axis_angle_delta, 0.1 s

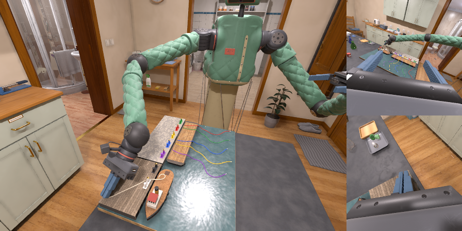R 1079 -511 865, 65 -33 -68, -45 -89 0, 2. L 712 220 1165, 15 -99 -7, -99 -15 3, 110. Camera 1370 -260 1348, -86 -11 -50, -15 99 2

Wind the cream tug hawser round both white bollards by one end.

right position: 3.0 2.5 0.2; rotation: 0.04 -0.06 1.00 6.0; gripper: 0.3
left position: 0.0 0.0 0.0; rotation: -0.68 -0.71 0.16 0.1
